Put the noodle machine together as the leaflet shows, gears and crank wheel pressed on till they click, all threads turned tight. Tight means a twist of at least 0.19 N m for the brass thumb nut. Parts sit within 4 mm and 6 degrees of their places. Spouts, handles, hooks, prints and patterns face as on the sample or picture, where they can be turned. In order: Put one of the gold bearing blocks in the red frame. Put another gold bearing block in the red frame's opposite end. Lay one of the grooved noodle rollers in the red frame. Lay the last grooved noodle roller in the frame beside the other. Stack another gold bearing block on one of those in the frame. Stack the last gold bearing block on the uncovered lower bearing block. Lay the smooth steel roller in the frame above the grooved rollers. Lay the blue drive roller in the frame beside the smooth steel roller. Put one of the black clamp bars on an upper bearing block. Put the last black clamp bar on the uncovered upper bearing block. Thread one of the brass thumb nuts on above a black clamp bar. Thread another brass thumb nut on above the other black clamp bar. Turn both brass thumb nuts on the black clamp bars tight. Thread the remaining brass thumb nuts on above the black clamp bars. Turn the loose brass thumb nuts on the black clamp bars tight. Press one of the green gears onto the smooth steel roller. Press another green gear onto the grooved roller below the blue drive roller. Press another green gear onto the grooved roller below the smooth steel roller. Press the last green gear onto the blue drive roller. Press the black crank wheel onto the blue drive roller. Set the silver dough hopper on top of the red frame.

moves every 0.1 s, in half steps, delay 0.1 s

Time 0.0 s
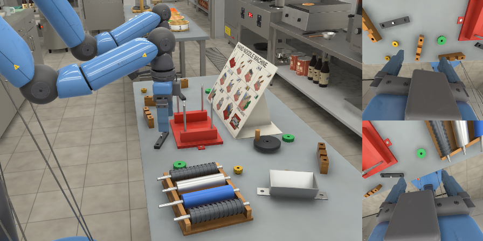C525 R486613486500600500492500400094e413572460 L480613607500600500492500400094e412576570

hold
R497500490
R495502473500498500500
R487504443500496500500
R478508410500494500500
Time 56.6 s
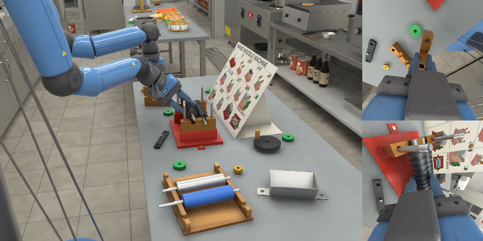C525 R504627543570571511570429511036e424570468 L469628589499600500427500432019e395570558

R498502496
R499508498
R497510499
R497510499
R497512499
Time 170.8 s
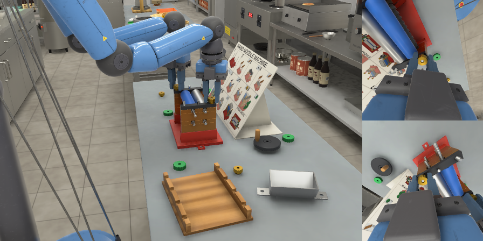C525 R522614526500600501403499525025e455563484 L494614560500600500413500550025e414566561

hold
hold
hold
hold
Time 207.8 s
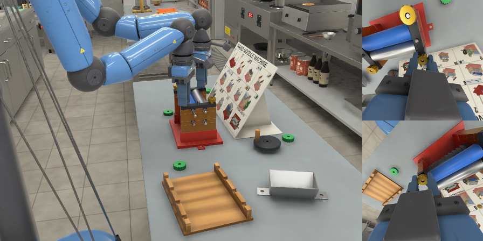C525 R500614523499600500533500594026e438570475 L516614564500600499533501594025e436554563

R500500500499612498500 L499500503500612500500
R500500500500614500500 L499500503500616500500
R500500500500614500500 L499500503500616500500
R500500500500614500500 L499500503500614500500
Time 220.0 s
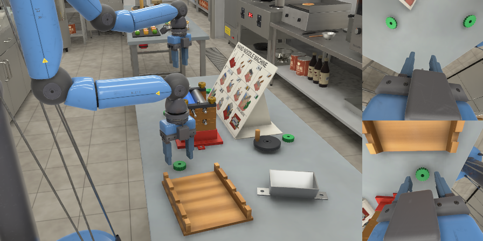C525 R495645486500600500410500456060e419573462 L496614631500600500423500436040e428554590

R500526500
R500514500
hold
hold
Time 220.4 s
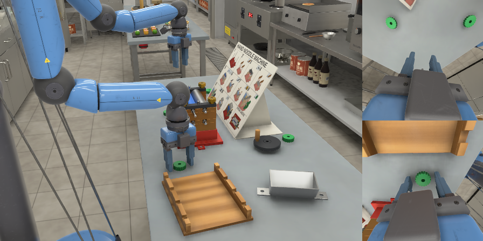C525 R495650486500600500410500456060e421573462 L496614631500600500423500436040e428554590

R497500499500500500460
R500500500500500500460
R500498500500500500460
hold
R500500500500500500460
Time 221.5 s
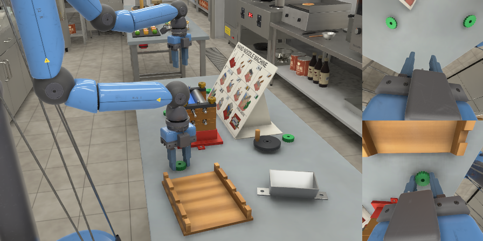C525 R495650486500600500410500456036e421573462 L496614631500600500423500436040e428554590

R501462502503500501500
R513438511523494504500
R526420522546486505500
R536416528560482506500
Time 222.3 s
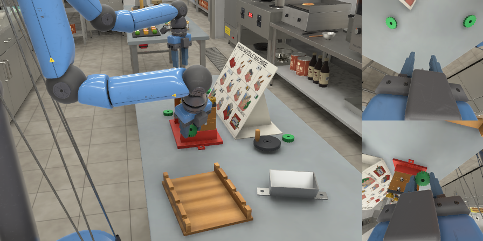C525 R505622494491582557419527449036e429573462 L496614631500600500423500436040e428554590

R536420524563486495500
R526438518548492496500
R515460510530496497500
R507482505515498499500
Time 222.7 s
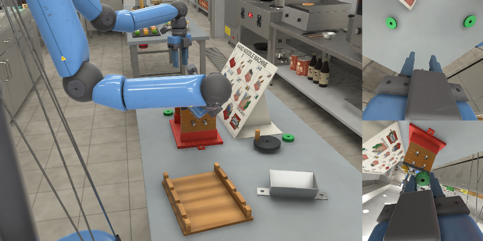C525 R512607498487553584424549457036e440571459 L497614631500600500423500436040e428554590

hold
R498500501
hold
hold
hold
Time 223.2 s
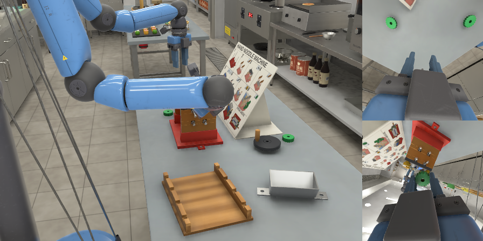C525 R512605499487550586424551459036e441571459 L496614631500600500423500436040e428554590

R500502500 L500504500
R500514500e500514500 L500514500e500514500
R500530500e500532500 L500528500e500532500
R500542500e500542500 L500542500e500542500
R500550500e500542500 L500552500e500542500
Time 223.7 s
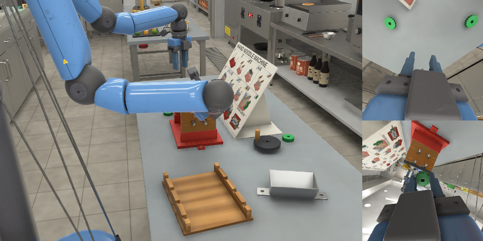C525 R512609499487550586424551459036e441574459 L496618631500600500423500436040e428557590

R500550500e500540500 L500550500e500540500
R500542500e500540500 L500542500e500540500
R500538500e500540500 L500538500500498500500e500540500
R500538500e500540500 L500538500e500540500
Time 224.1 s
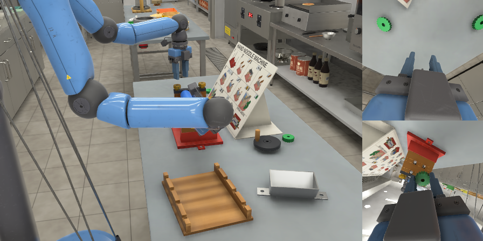C525 R512620499487550586424551459036e441583459 L497629631500600500423500436040e428566591

R500538500e500540500 L500538500e500540500
R500536500e500540500 L500536500e500540500
R500530500e498540501 L500530500e499542498
R500516500e498530501 L497516499e499532498
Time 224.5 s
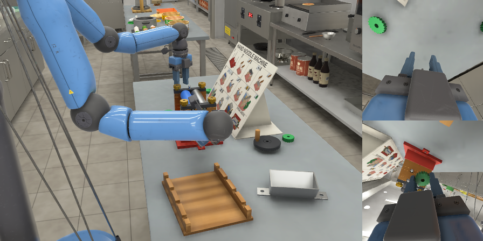C525 R512628499487550586424551459036e441592459 L497637631500600500424500435040e428575591

L497504499
R497498499
R497500499
hold
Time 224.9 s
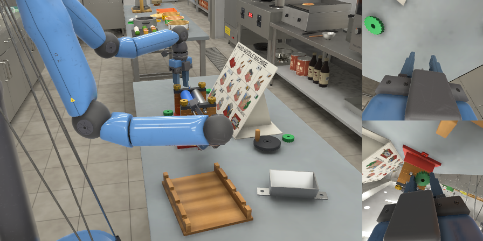C525 R512630499487550586424551459036e441596459 L496639631500600500424500435040e428579590

hold
R503498501504500500500 L498496508
R505492502512498498500 L490490524
R512482505525496495500 L483482544
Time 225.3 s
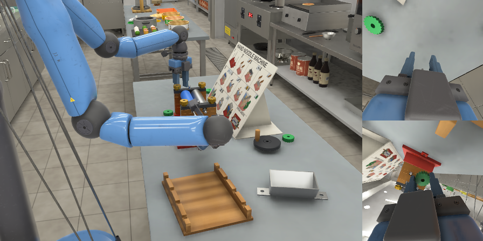C525 R512630499487548586424551460036e441596459 L496639632500600500424500435040e428579591

R518472508540496494500 L475476562
R521468509545496494500 L473474563
R520470507543496495500 L477478554
R516476505537498496500 L484484538
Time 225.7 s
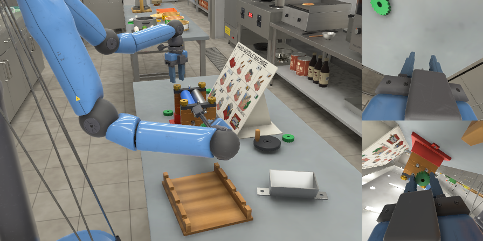C525 R516625500485525596428563472036e447594457 L491634644500600500424500435040e427577597

R514480504529500495500 L490490524
R510486506520500496500 L495494512
R505490509512500498500 L497498504
hold
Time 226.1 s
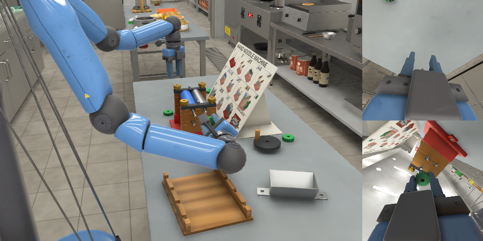C525 R519620502485503599430570487036e454592456 L489632650500600500424500435040e427575600

R499498503
hold
hold
hold
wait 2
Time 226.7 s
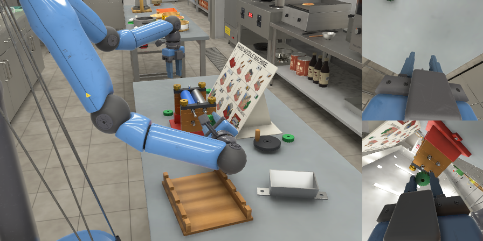C525 R519620503485501599430571489036e454592456 L489632650500600500424500435040e427575600

R497500515502498499500
R494500531
R493500545
R492500552
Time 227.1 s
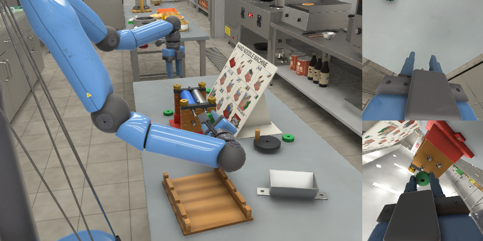C525 R519620507484500599431571489036e454592457 L489632650500600500424500435040e427575600

R492500548501500502500
R494500535
R495500523
R497500515
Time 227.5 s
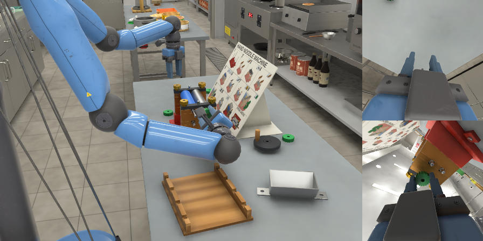C525 R517620517484500599430571489036e452593461 L489632650500600500424500435040e427575600

R497500515
R496500518
R495500523
R496500523
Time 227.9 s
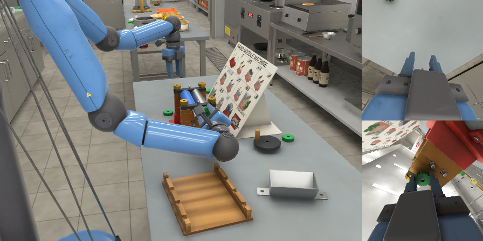C525 R517620520484499599430571489036e451593462 L489632650500600500424500435040e427575600

R498500513
R498500508
hold
hold
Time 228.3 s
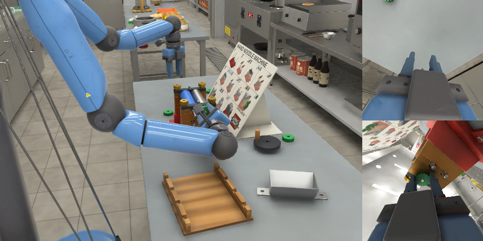C525 R516620521484500599430571489036e450593462 L489632649500600500424500435040e427575600

R498500513
R497500520
R497500527
R493500533
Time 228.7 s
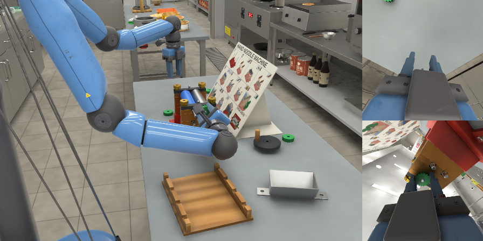C525 R516620521484500599430571489036e450593462 L489632649500600500424500435040e427575600

R493500538
R493500541
hold
R492500536498498501500
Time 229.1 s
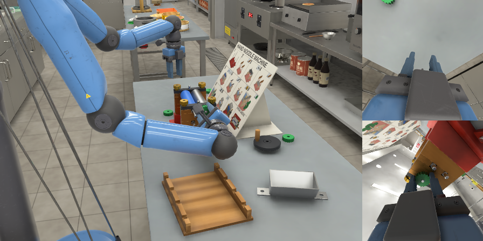C525 R516620522485499599431571490036e450593463 L489631648500600500424500435040e427575599

R493500529
R495500521
R497500515
R497500511
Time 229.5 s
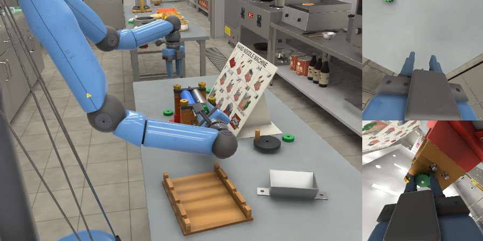C525 R516620523484500599430571489036e450593463 L489632649500600500424500435040e427575600

hold
hold
hold
R497500506
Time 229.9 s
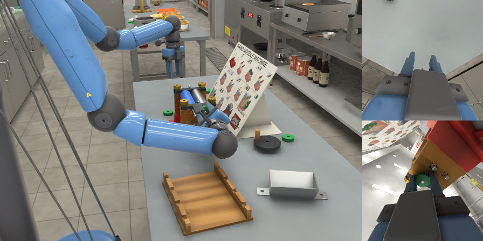C525 R516620523484500599430571489036e450593463 L489632650500600500424500435040e427575600

R498500501
R499500498
R500500496
R501500493
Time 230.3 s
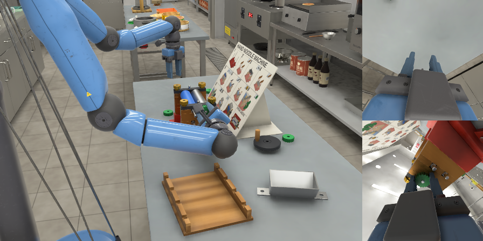C525 R516620523484500599430571489036e450593463 L489632650500600500424500435040e427575600

R500500491
hold
hold
hold
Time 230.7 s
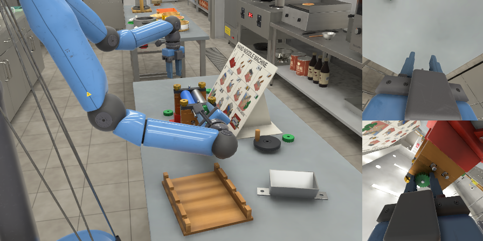C525 R516620522484500599430571489036e450593463 L489632650500600500424500435040e427575600

R500500491500500500510
R500500491500498500507
hold
hold
